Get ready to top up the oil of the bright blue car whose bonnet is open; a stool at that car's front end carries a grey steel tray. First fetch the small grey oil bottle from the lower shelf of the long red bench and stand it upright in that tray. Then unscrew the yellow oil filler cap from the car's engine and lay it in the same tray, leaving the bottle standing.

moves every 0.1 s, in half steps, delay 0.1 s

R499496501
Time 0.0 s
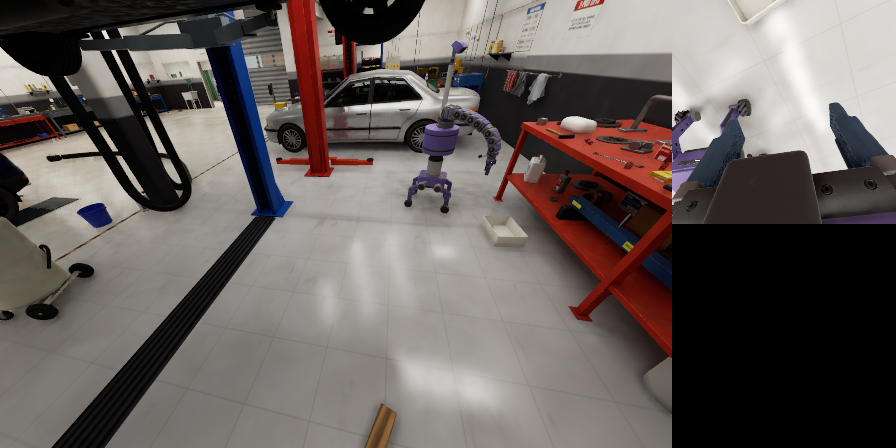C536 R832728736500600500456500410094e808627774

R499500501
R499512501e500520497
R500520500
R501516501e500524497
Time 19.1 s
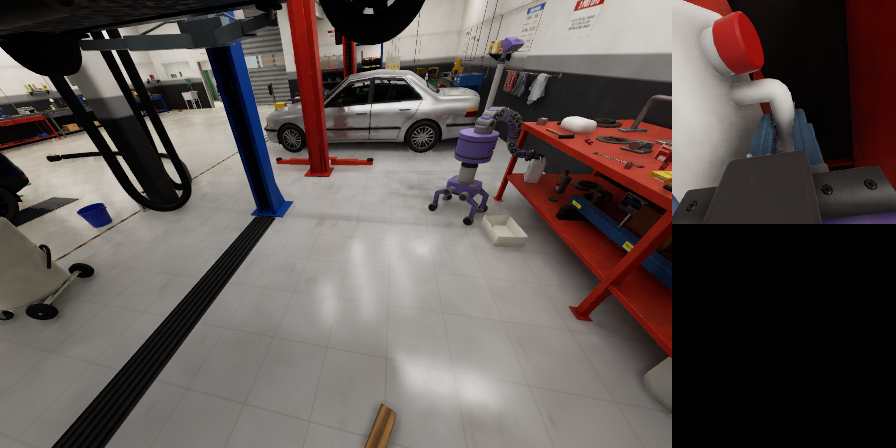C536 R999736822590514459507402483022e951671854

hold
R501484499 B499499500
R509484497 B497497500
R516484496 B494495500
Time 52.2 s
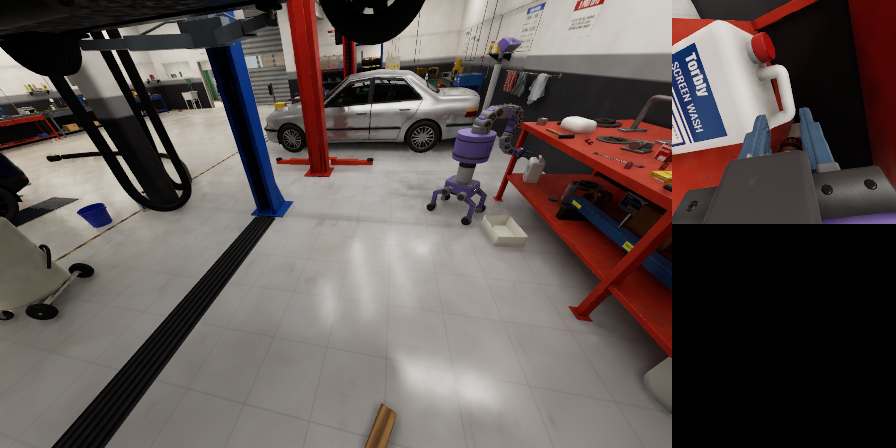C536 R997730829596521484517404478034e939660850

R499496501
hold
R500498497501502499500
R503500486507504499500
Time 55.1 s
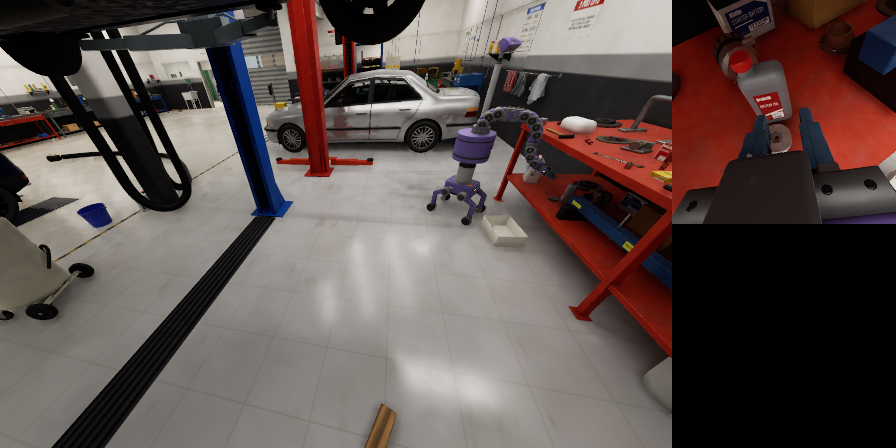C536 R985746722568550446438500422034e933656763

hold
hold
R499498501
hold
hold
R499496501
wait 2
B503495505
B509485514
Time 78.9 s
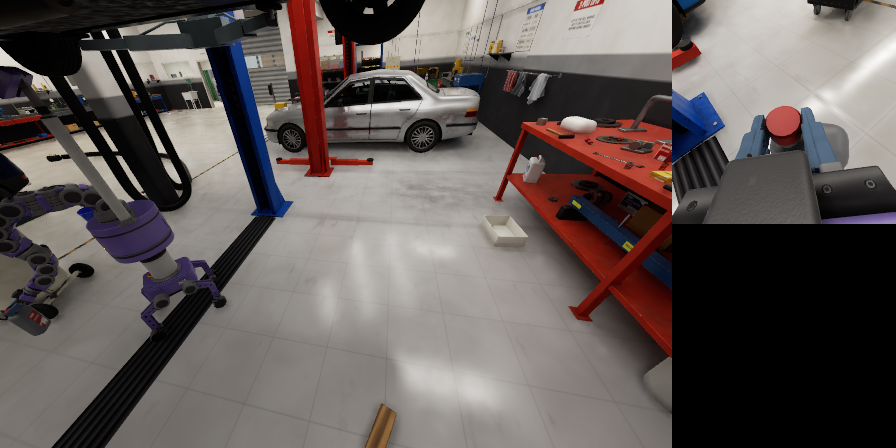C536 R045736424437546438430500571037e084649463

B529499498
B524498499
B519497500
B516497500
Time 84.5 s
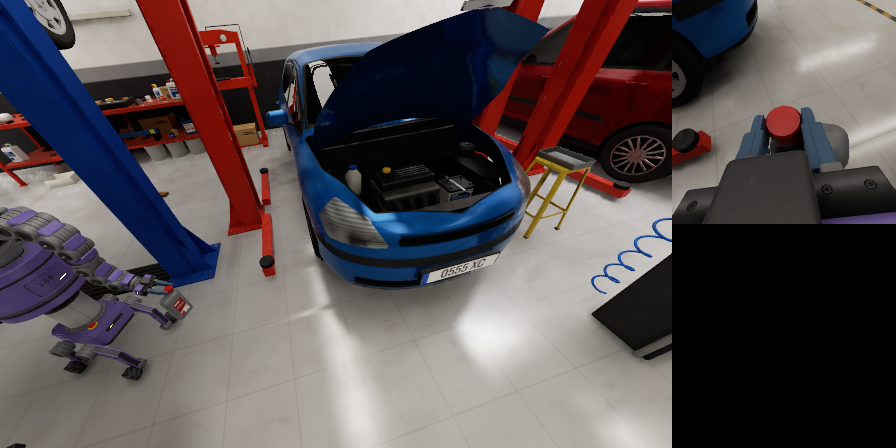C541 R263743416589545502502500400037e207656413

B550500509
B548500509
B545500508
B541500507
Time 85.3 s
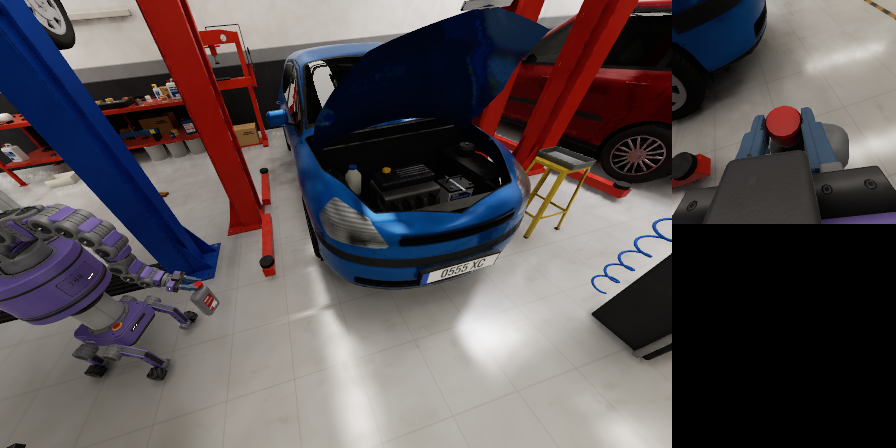C541 R300743421589545506507500400037e246656415

B524500505
B520500504
B516500503
B513500502
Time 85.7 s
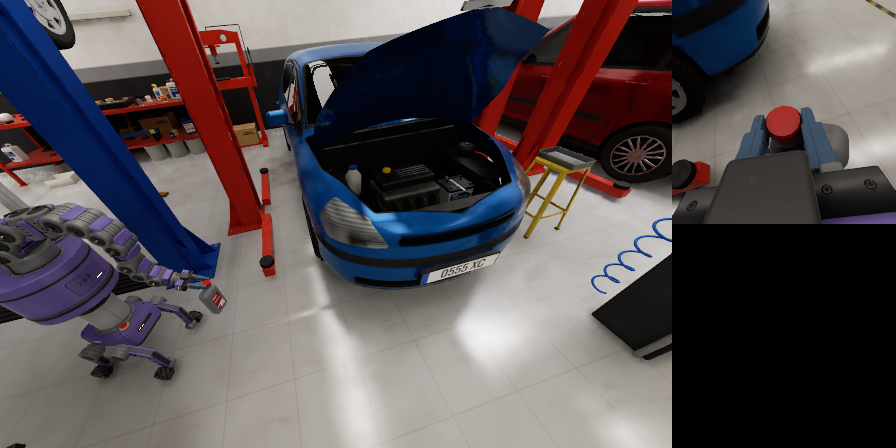C541 R310743422589545507508500400037e256656415

B509500501
B506500501
hold
B503500500
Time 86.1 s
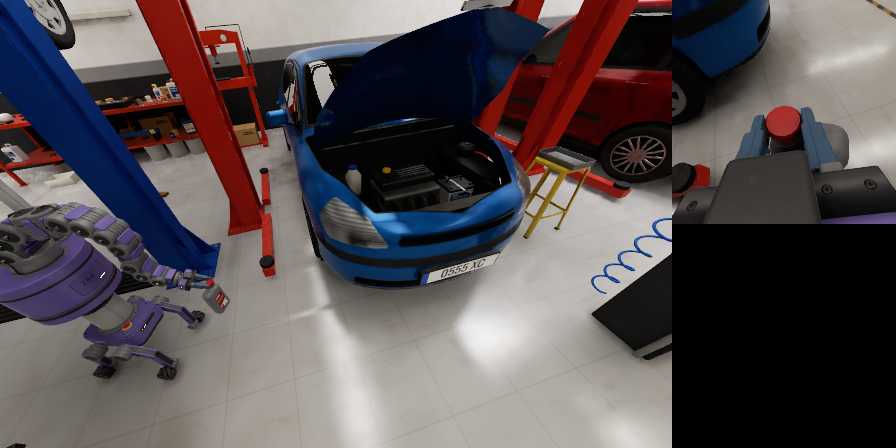C541 R314743423589545508509500400037e261656416

B506500499
B511500499
B516500498
B520499498
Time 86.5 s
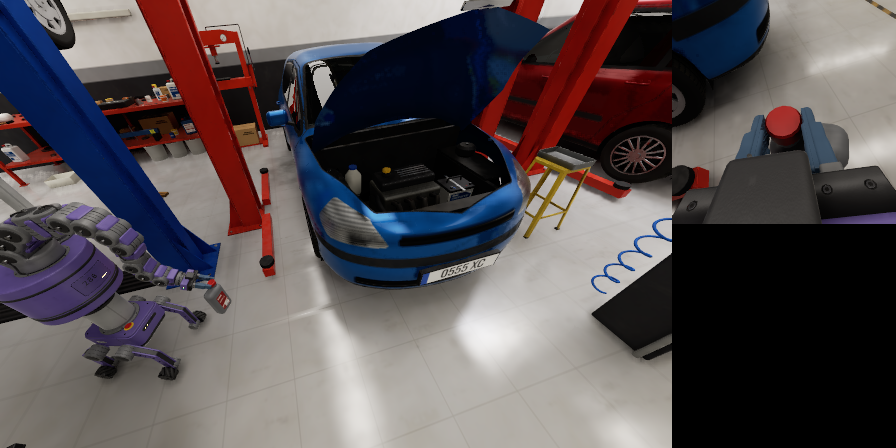C541 R317743422589545507508500400037e263656416

B524499497
B528499497
B532499497
B536499496
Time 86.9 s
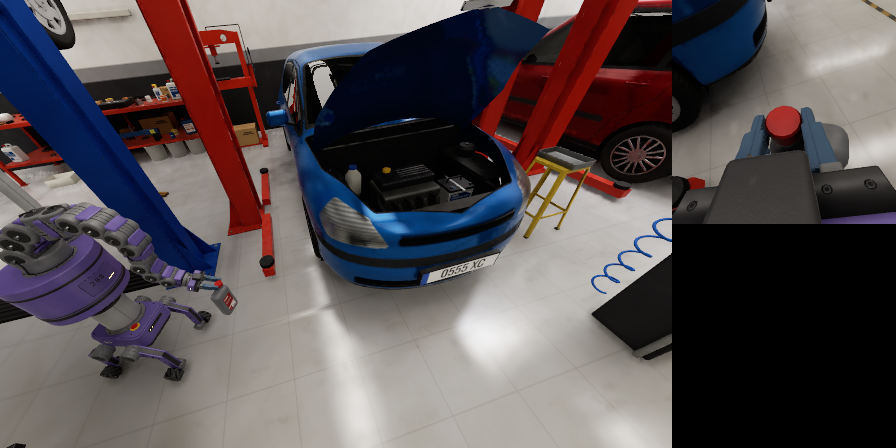C541 R328743420589546507507500400037e273656414

B540499495
B544499495
B547499495
B551499494
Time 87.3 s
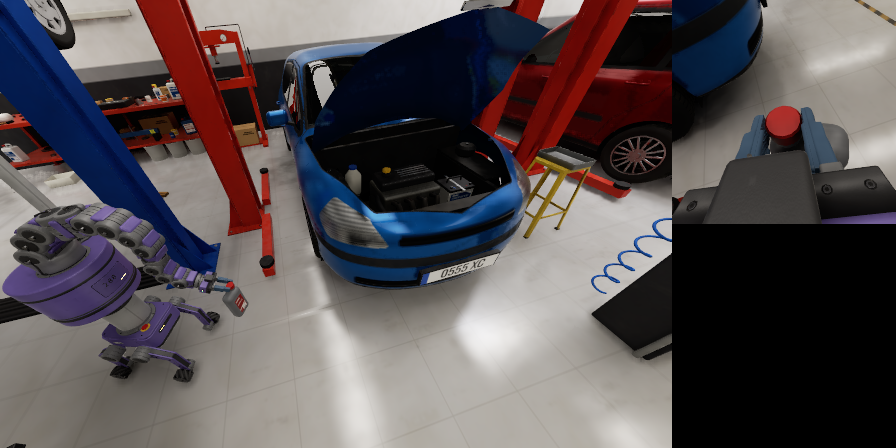C541 R346743416589545505506500400037e290656411

B553498494
B556498494
B559498494
B562498493
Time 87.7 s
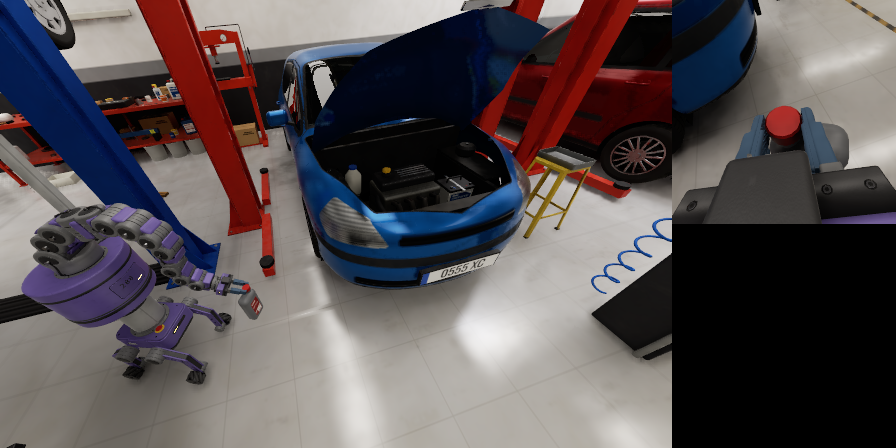C541 R369743411589545504504500400037e313656407

B565498493
B567498492
B569498492
B571498492
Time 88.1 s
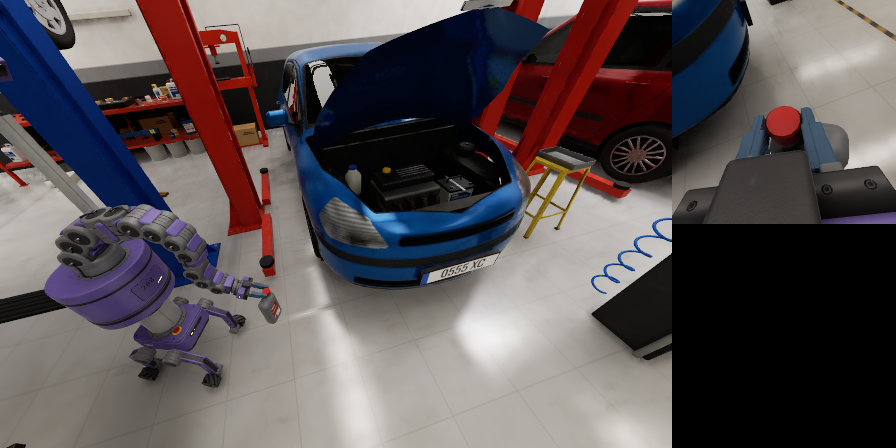C541 R402743403589545501502500400037e348656399

B572498492
B573497492
B574497492
B576497492
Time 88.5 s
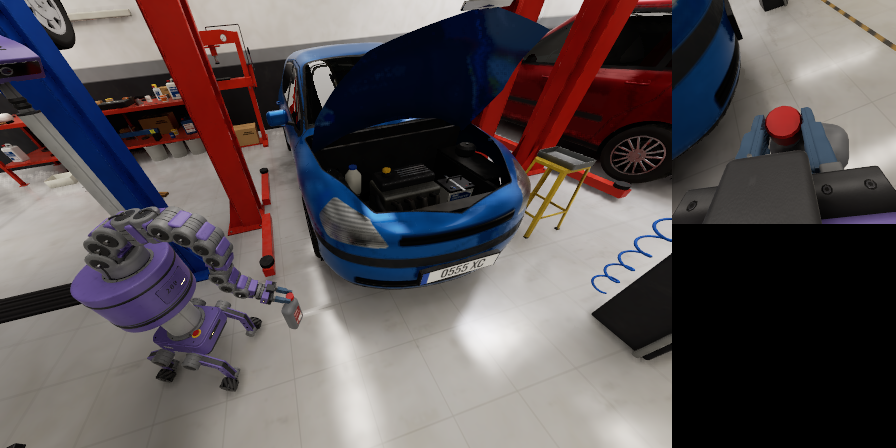C541 R433743394589545499499500400037e380656392

B576498492
B576498491
B575498491
B575497492
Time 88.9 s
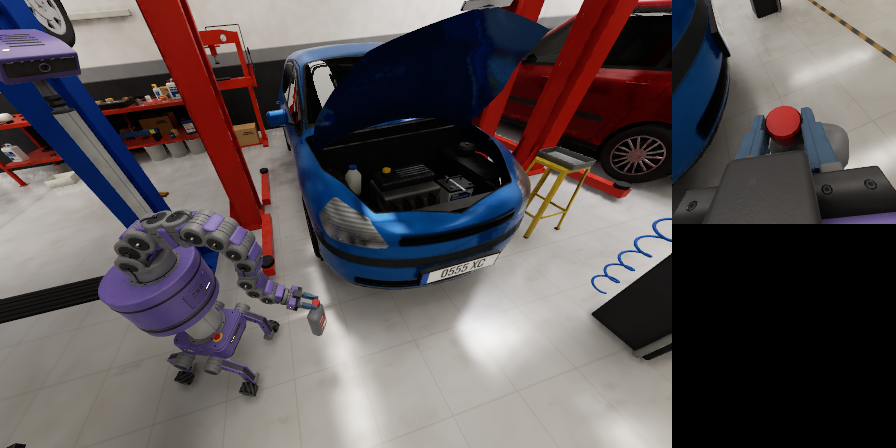C541 R462743385589545497497500400037e404656386

B575497492
B575497492
B574498492
B573498492
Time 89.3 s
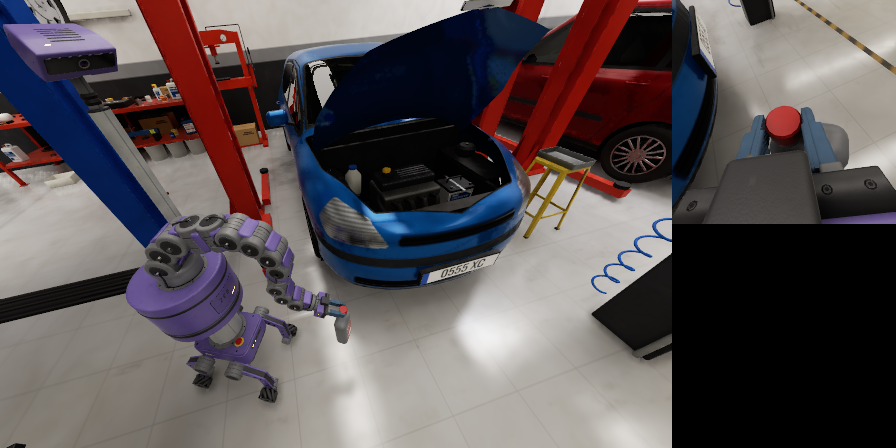C541 R493743375589545495495500400037e436656376

B571498492
B569498492
B568498492
B565498493
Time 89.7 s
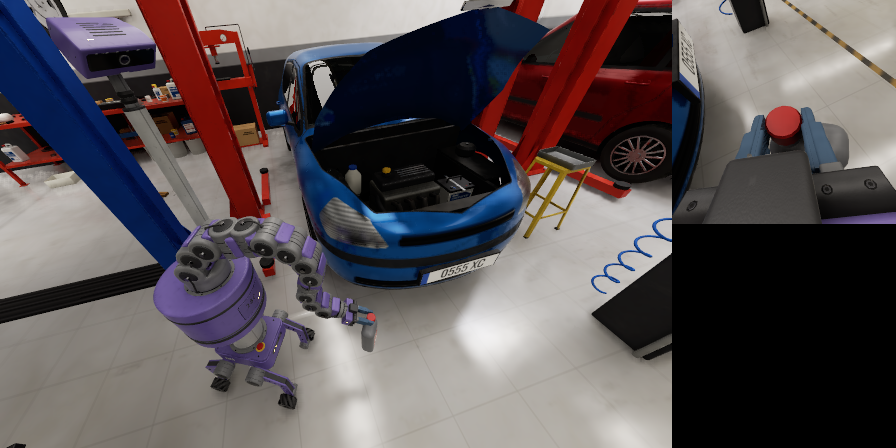C541 R527743363589546493492500400037e473656365

B563498493
B560498493
B558498493
B555498494
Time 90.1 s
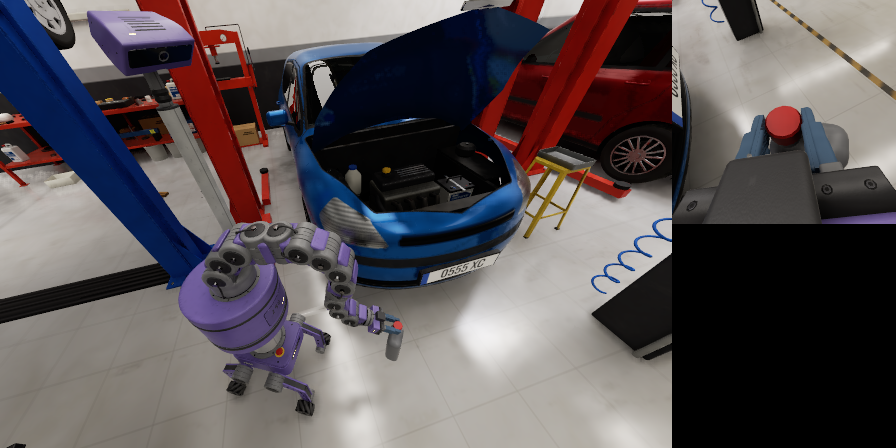C541 R549743354589545491490500401037e493656358

B552498494
B549499495
B546499495
B541499495
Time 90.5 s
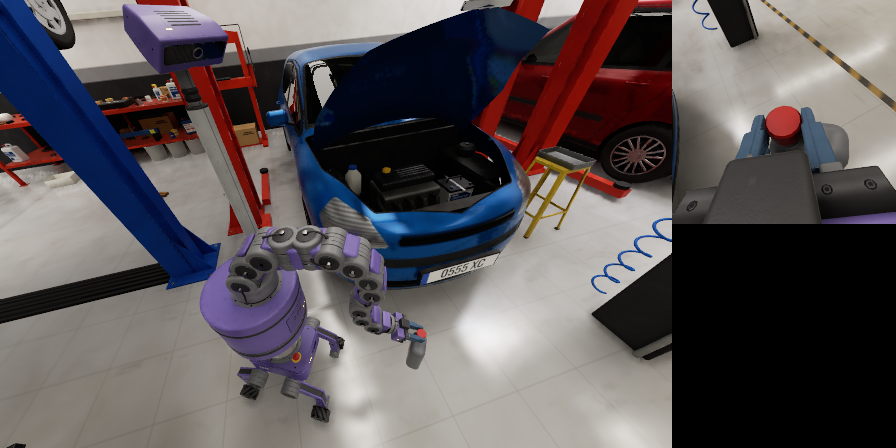C541 R572743345588545489488500401037e519656349

B538499496
B534499496
B530499497
B526499497
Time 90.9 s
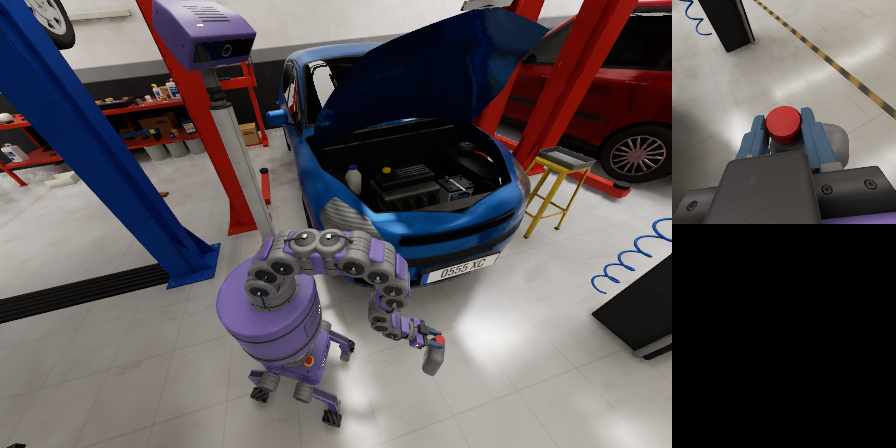C541 R585743339588545488487500401037e530656345

B522499498
B518499498
B513500498
B509500499
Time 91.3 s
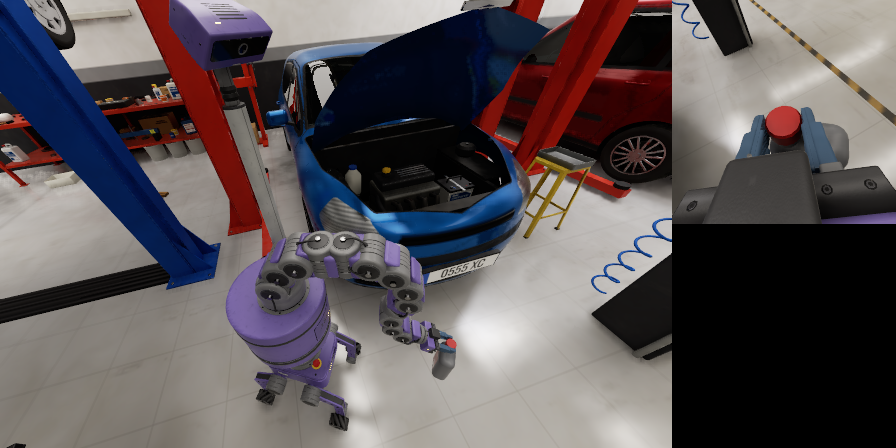C541 R594743335588545488486500401037e541656340

B505500500
B503499500
B504499502
B508497505
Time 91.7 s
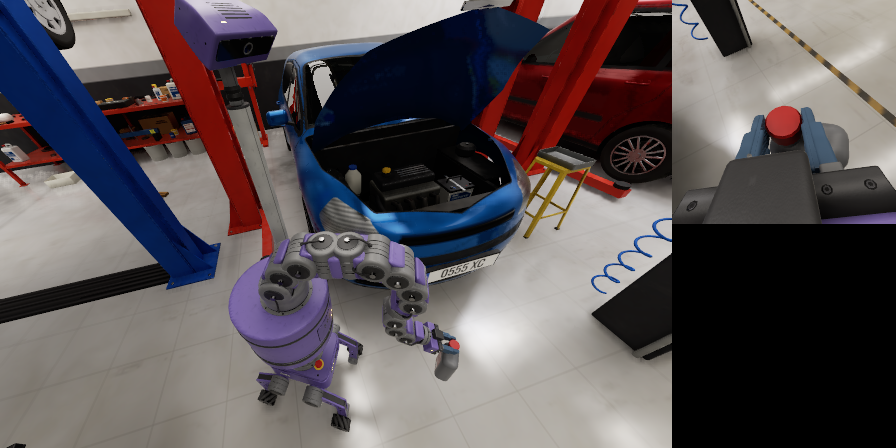C541 R596743335588545488486500401037e542656340

B514495508
B519494510
B524493513
B528491515
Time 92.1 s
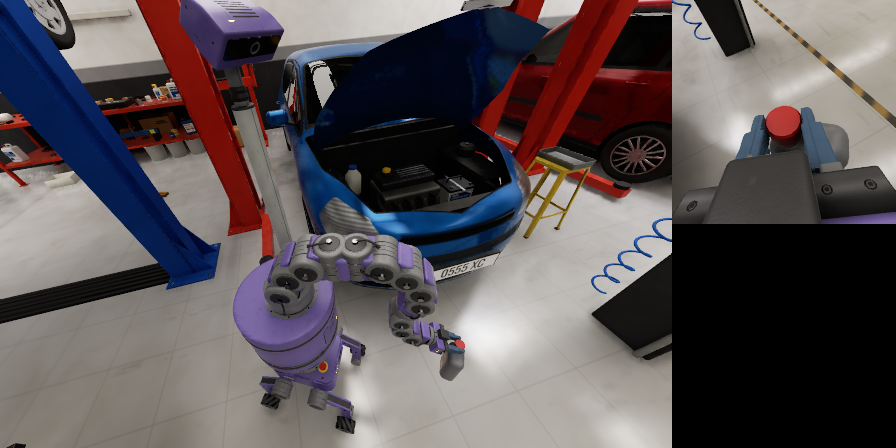C541 R602743335588545490489500401037e548656339

B533489517
B538488520
B542487522
B545487524
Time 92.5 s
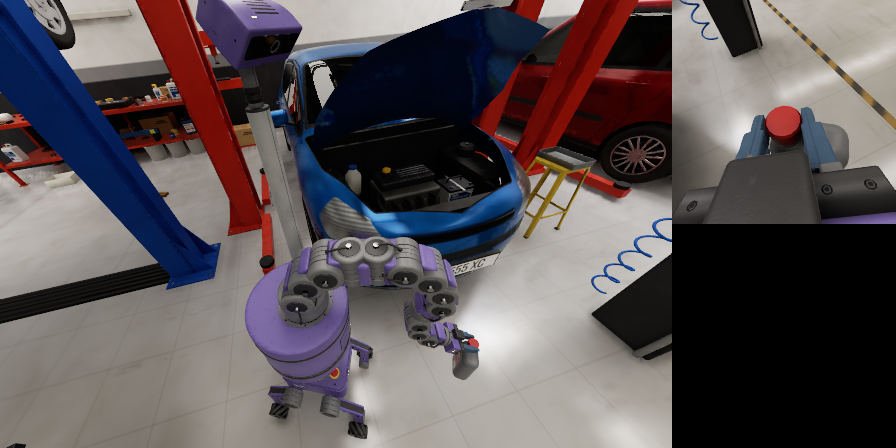C541 R619743336589545496495500400037e565656336

B549486526
B553484528
B556483530
B559482531
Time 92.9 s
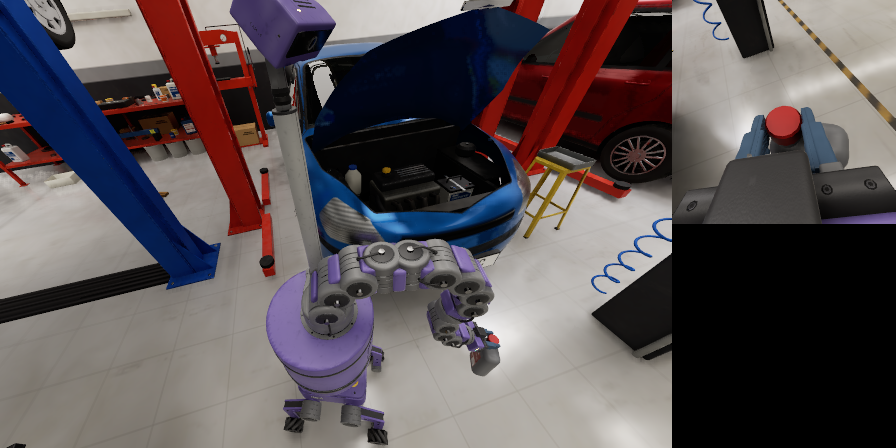C541 R637743339589545502502500400037e581656336

B561482532
B564481534
B566481535
B568480536
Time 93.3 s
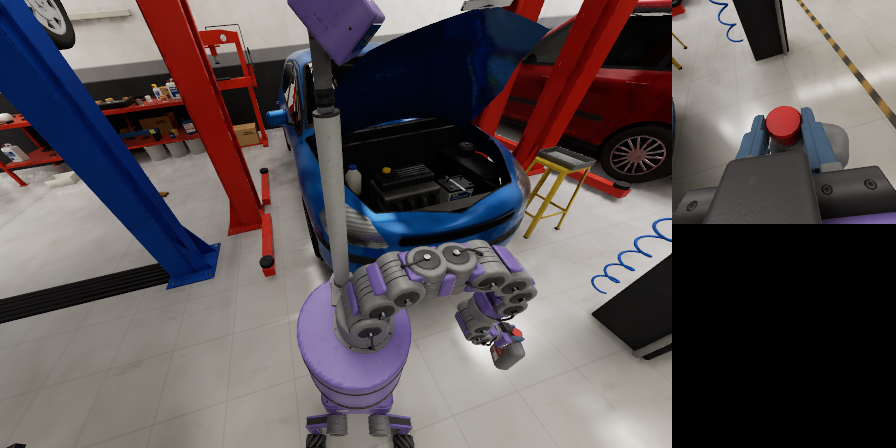C541 R662743345588545511512500401037e606656336

B570480537
B571479538
B572479538
B572479538
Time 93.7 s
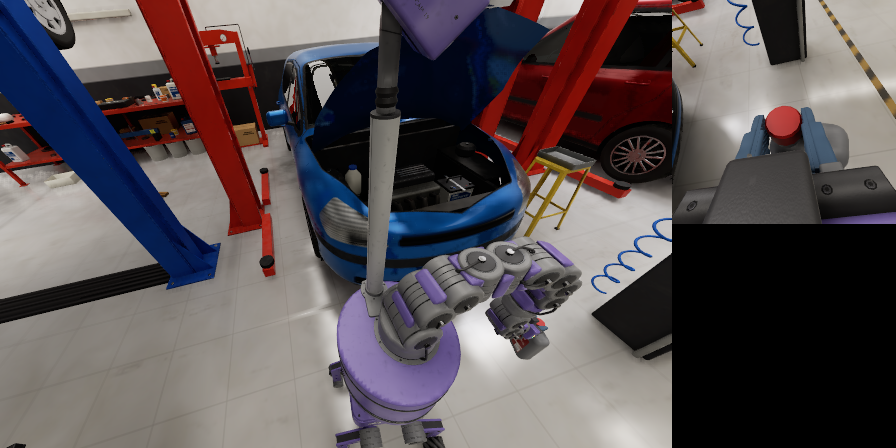C541 R690743355587545521523500403037e635656339

B572479538
B571479538
B571479538
B571480538
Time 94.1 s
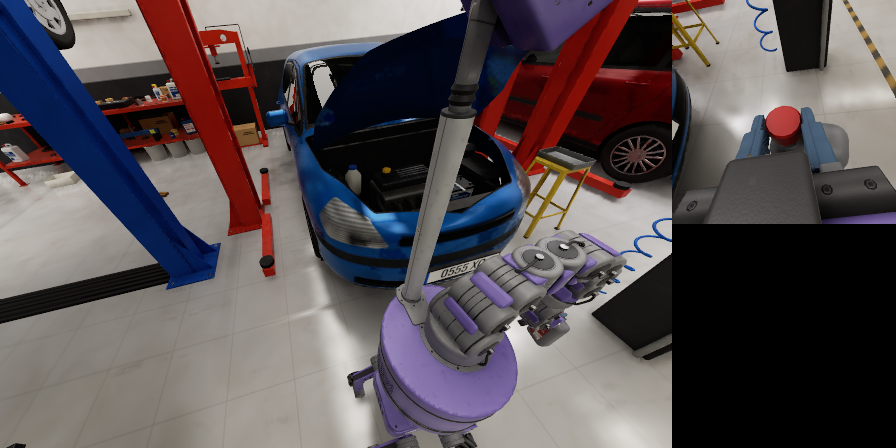C541 R716743368584545531535500406037e664656346

B569480537
B568480535
B566480534
B564481534
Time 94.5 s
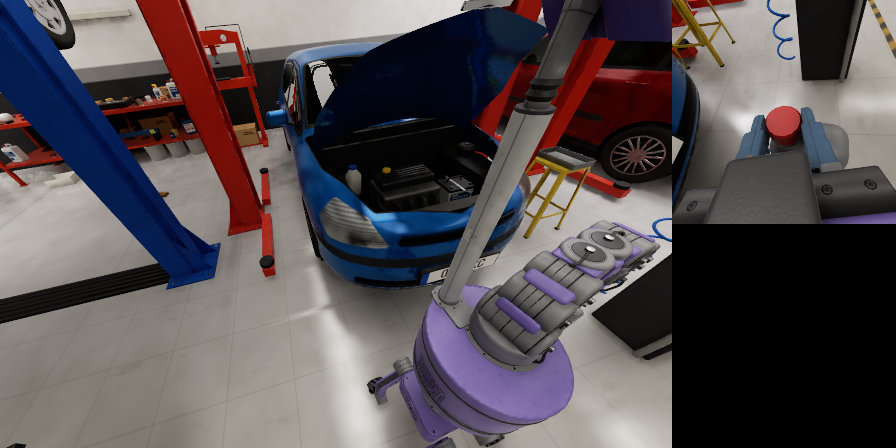C541 R741743383580545540545500410037e691656356

B560482533
B558483531
B556484529
B552485527
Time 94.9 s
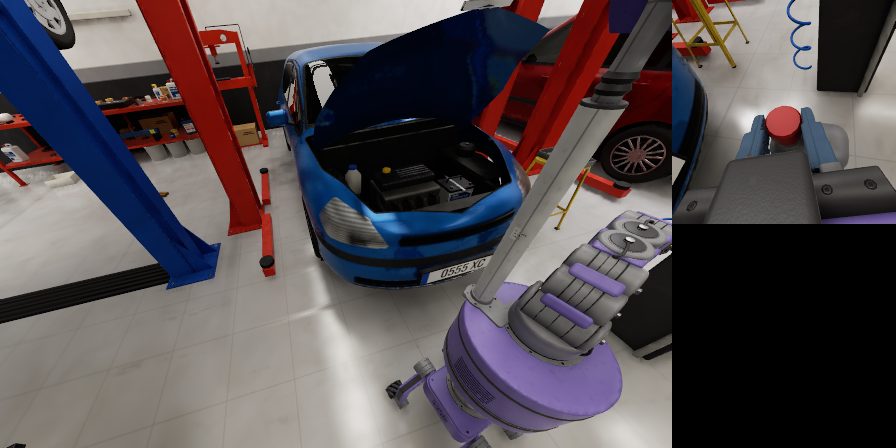C541 R760743399575545547553500415037e714656367

B548485526
B544486524
B541487522
B536489519
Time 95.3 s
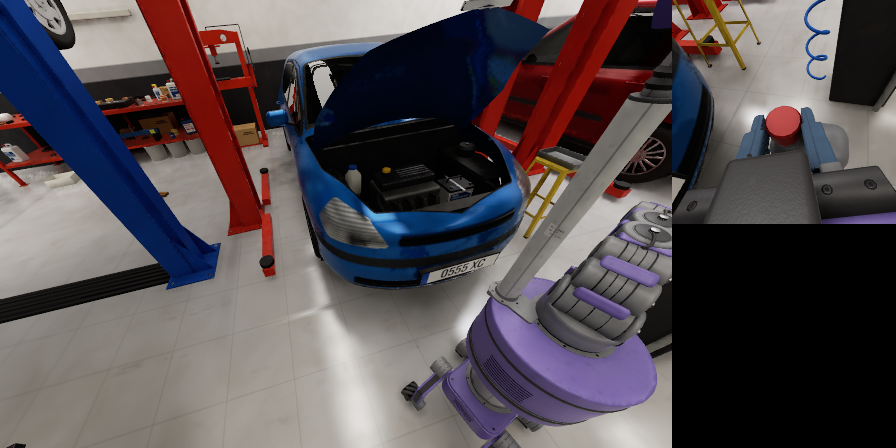C541 R775743412572545553559500420037e731656378

B532490517
B528492515
B523493512
B518494509
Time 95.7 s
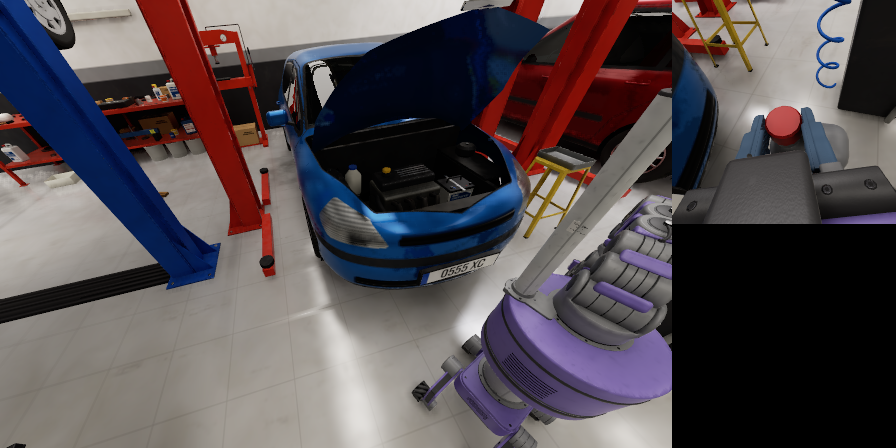C541 R784743422569545557563500423037e743656386

B513496507
B508497505
hold
hold
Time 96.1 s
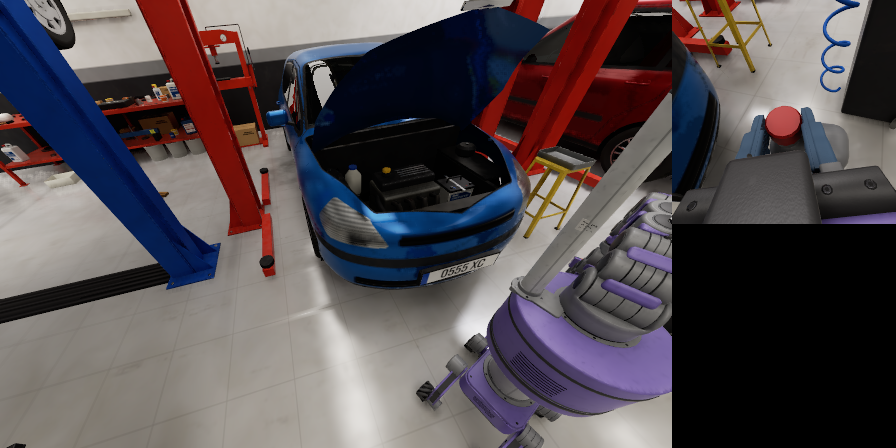C541 R787743426568545558565500424037e747656389

hold
hold
R504472499
R511450501
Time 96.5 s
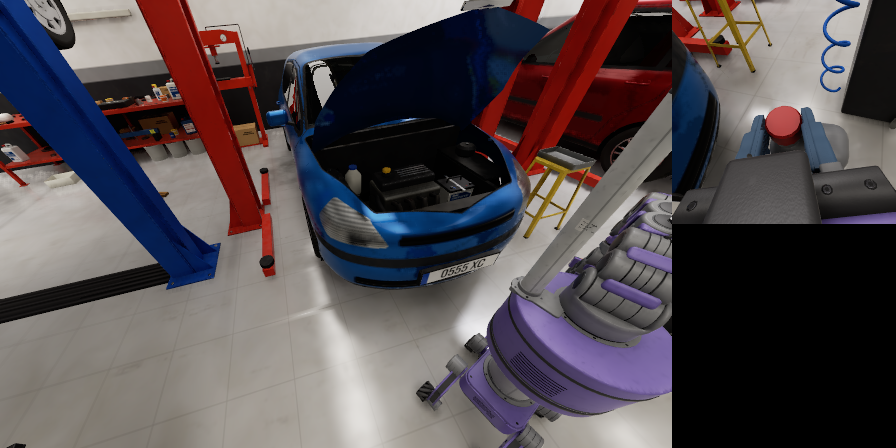C541 R787742425568546557565500424037e748654389

R518428505
R523420506501502498500
R527404507
R527398507
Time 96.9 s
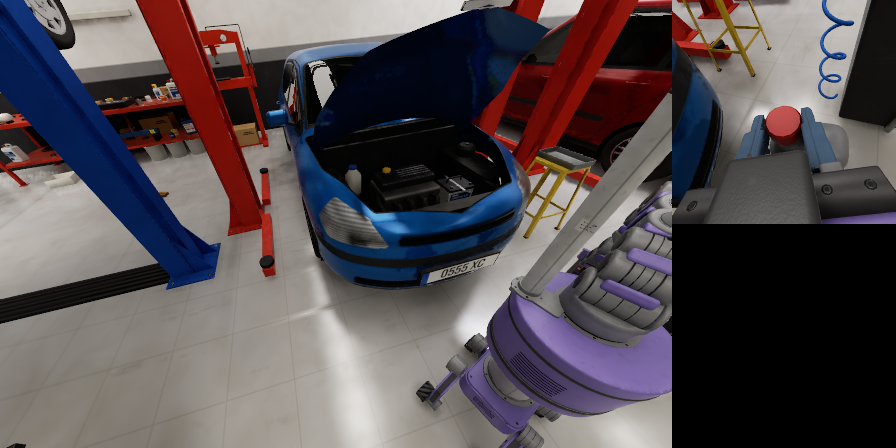C541 R791729427568547556564500423037e749642388

R532392509502502493500
R532390509
R529394508
R531392507503502497500
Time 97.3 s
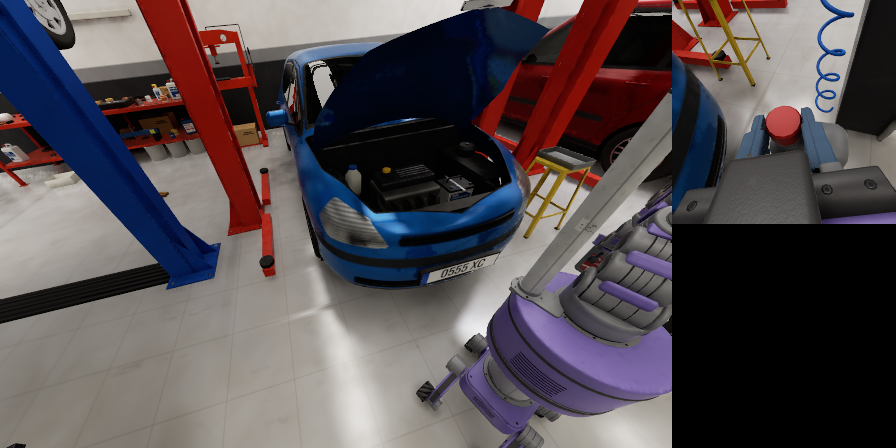C541 R798705429569547556563500422037e749617384

R529394508
R529392508
R529396506502502493500
R529400506
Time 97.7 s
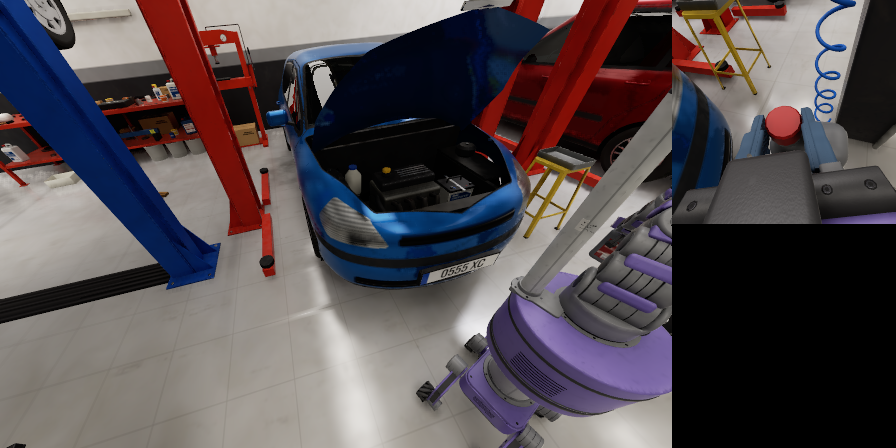C541 R803686431569547555562500422037e747602381

R525408507
R522422504
R518440503
R511454503501502498500
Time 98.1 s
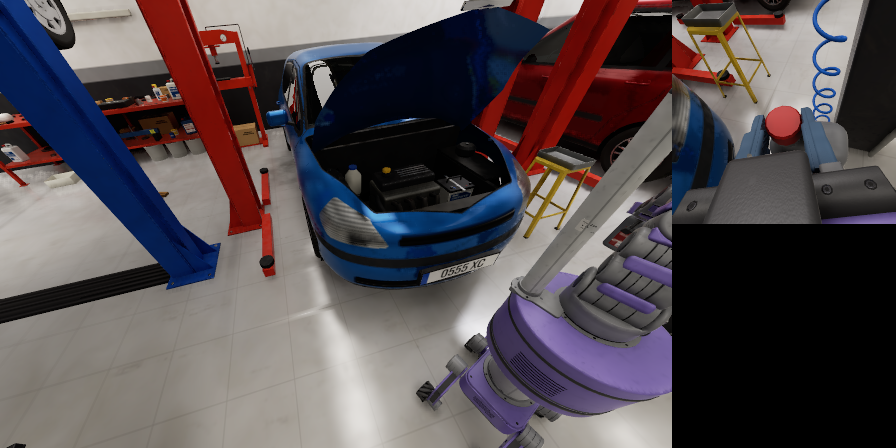C541 R809670432570546555562500421037e744589378

R504472499
R499486498
hold
hold
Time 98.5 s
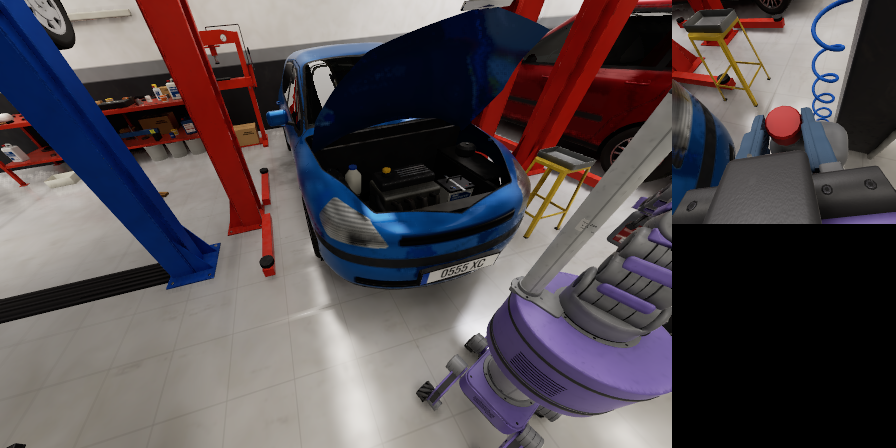C541 R810666433571546554561500421037e743585377

B501500501
B504499511
B511498528
B518497545
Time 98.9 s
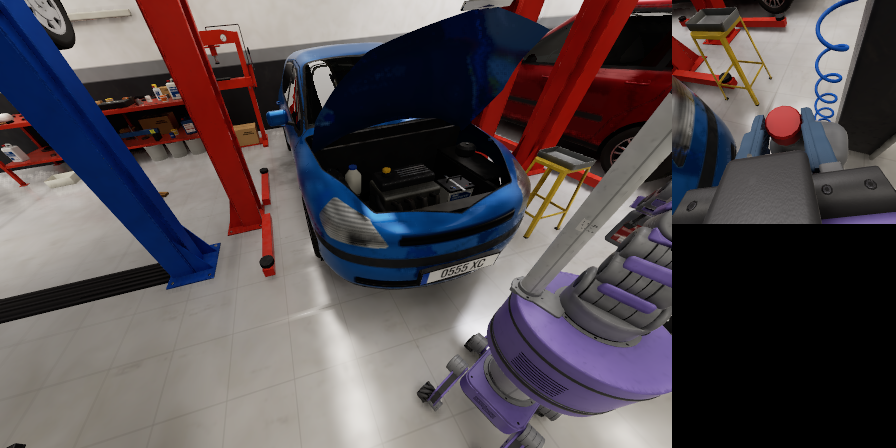C541 R807666439568546557564500423037e743585381

B522497555
B523497558
B521498553
B516498541
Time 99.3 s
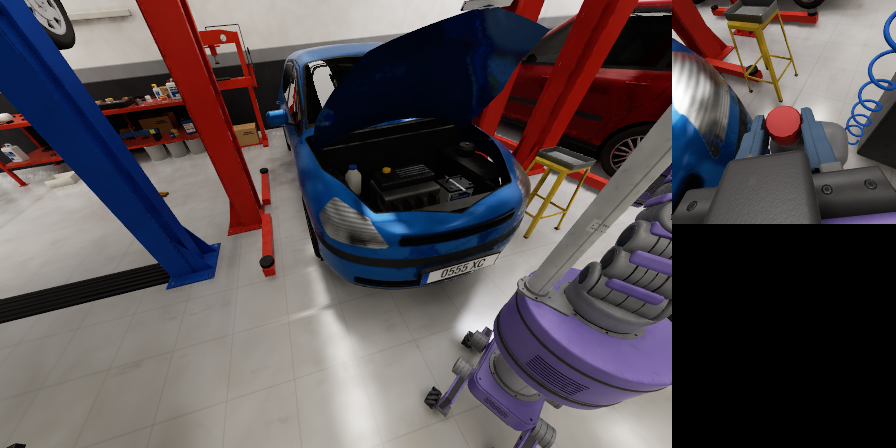C541 R796666463559546566574501433037e741585394

B509499522
B504500507
B505500500
B509499499
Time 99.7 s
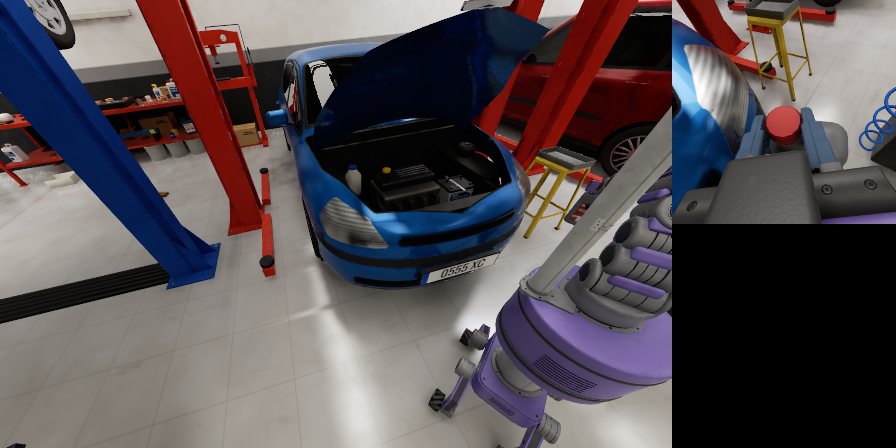C541 R791666472555546570578500438037e739585402

B515499499
B520499500
B526499501
B531499501
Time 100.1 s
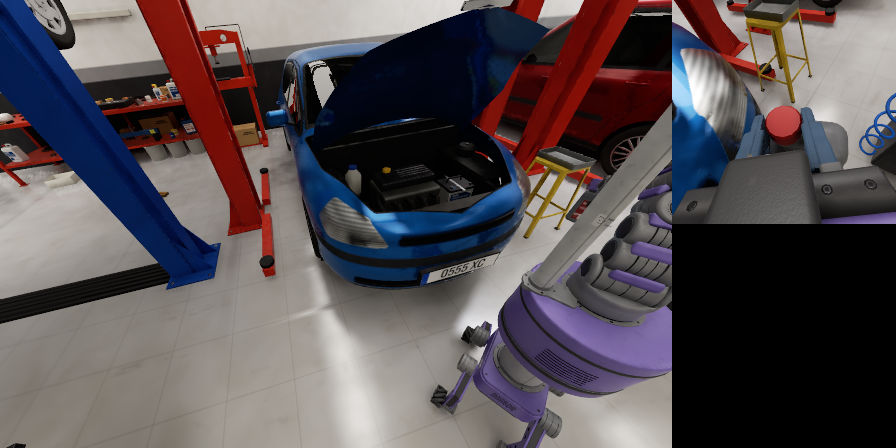C541 R796666477555546569578500438037e744585407

B535499500
B539499501
B544499501
B547499501
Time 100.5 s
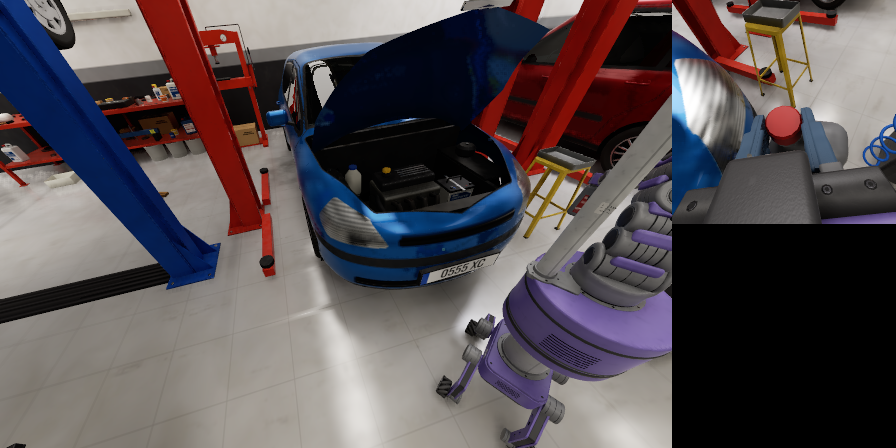C541 R807666489555546570578500438037e754585417

B552498501
B555498501
B559498501
B561498501
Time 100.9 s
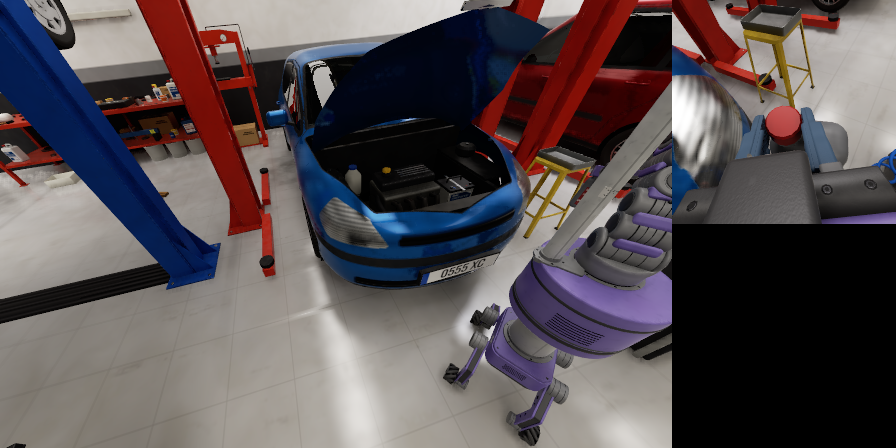C541 R823666505555546570578500438037e769585433

B565498502
B567498502
B569498501
B571498501
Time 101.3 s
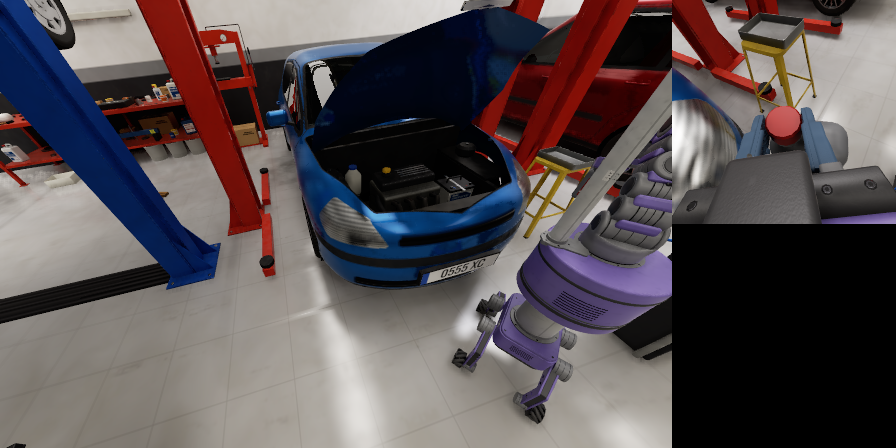C541 R842666526555546570579500438037e788585453

B572497502
B574497502
B575498501
B575498501
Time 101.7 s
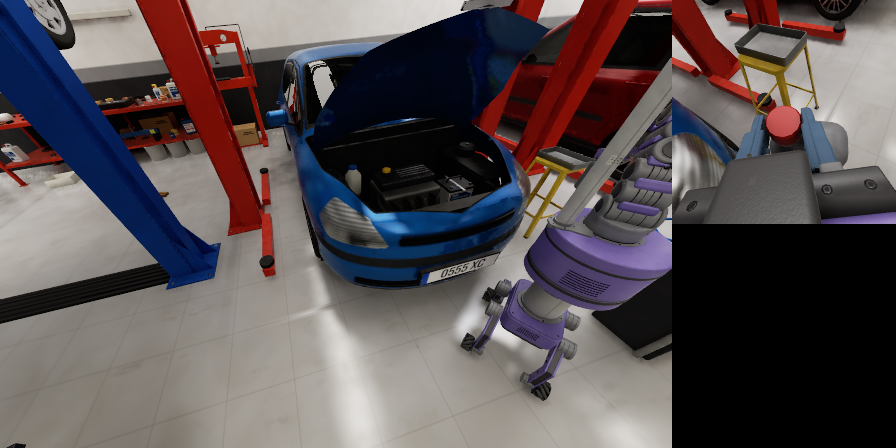C541 R863666549554546570579500439037e810585476

B575498502
B575498502
B574497501
B573497501
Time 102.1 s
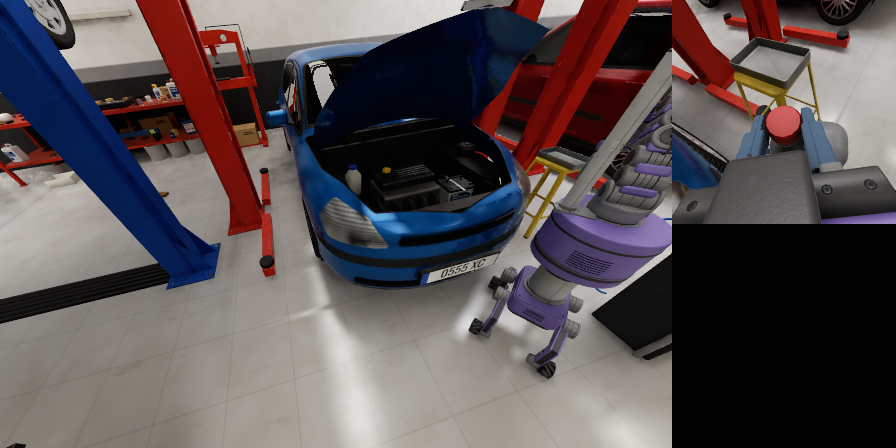C541 R888666576554546571579500439037e838585505

B572498502
B570498502
B568498501
B566498501
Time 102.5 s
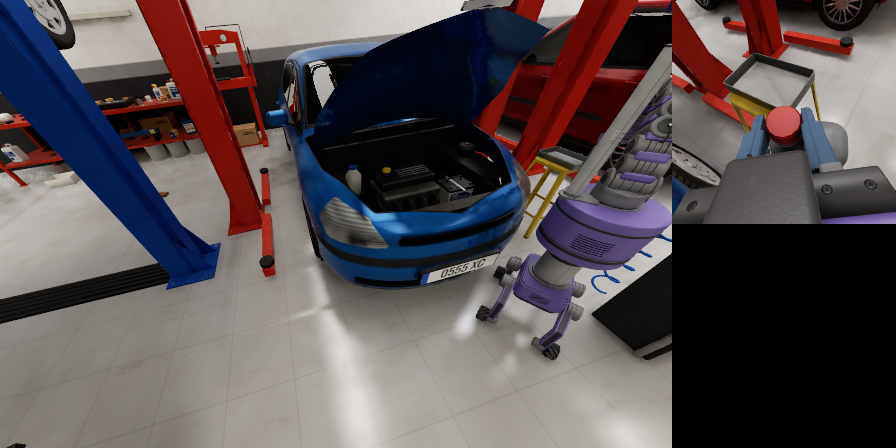C541 R908666599554546571580500439037e859585528

B564498501
B560498502
B557498502
B553498501
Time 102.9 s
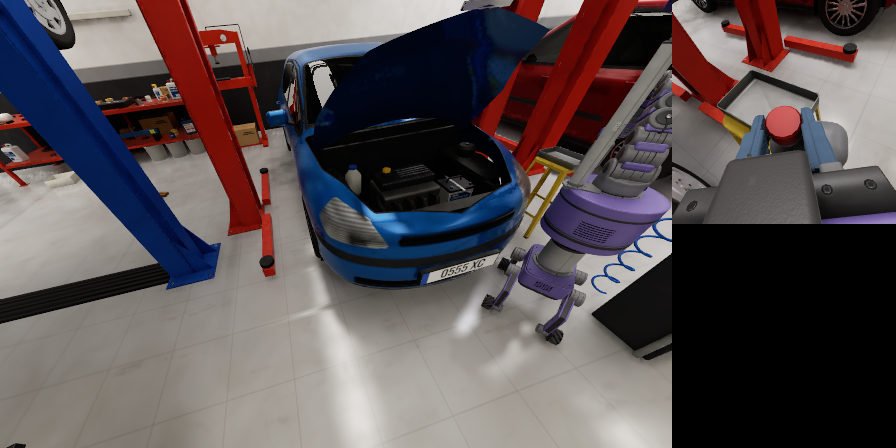C541 R926666619553546571580500440037e877585547

B550498501
B546499501
B542499501
B537499500
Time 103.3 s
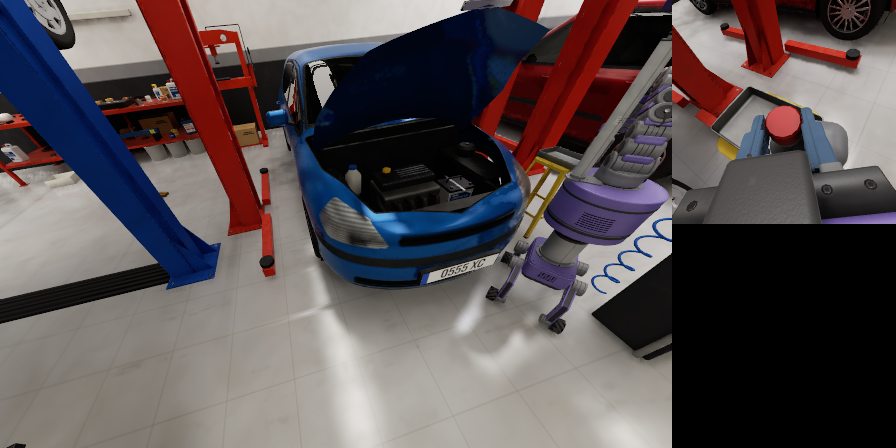C541 R938666632553546571580500440037e887585559

B533499500
B528499501
B523499501
B518499500
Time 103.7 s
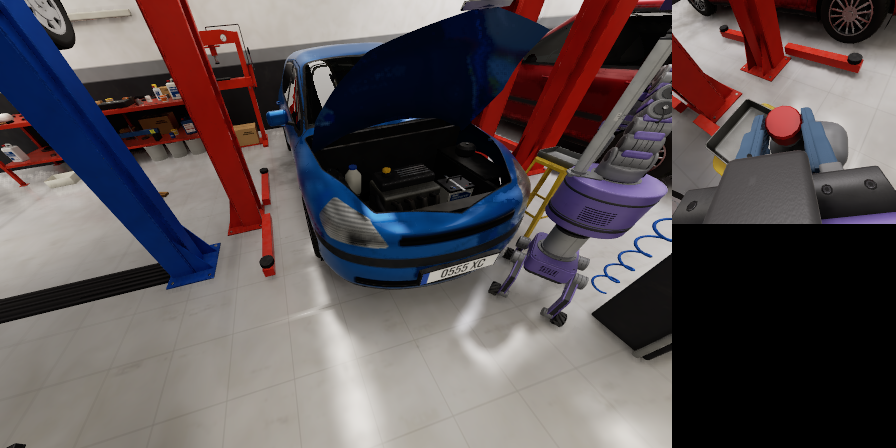C541 R947666643553546571580500440037e897585570

B514499500
B509500500
hold
hold
